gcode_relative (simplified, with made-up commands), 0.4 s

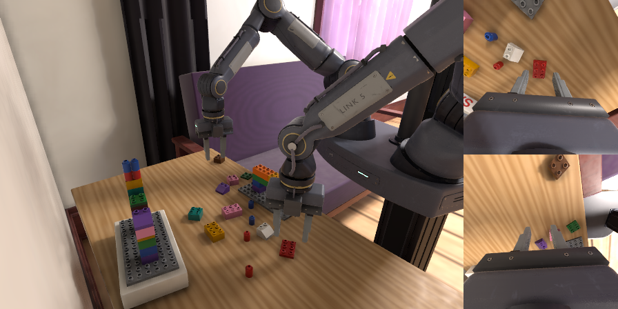R 520 -219 85, 0 0 -100, -100 -2 0, 41. L 454 158 50, 0 0 -100, -80 60 0, 50. Base. Camera 721 558 455, -29 -86 -42, -95 32 -1

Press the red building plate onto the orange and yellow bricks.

T2 G91 G1 X2.1 Y0.3 Z-8.1 A0.0 B0.0 C-0.3 S49.6
